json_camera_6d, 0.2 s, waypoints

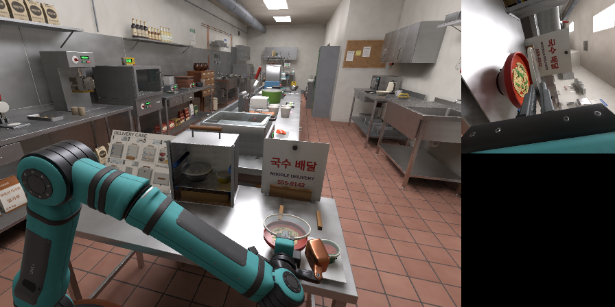R 169 259 731, 27 -23 93, 4 -97 -25, 9. Base. Camera 634, 1 -93 -36
{"arm": {"position": [0.169, 0.259, 0.731], "rotation": [-0.962, -0.105, 0.252, 0.040, -0.968, -0.249], "gripper": 0.009}, "base": [0.000, 0.000, 0.000]}

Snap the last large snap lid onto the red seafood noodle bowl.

{"arm": {"position": [0.168, 0.271, 0.738], "rotation": [-0.962, -0.105, 0.252, 0.040, -0.967, -0.250], "gripper": 0.000}, "base": [0.000, 0.000, 0.000]}
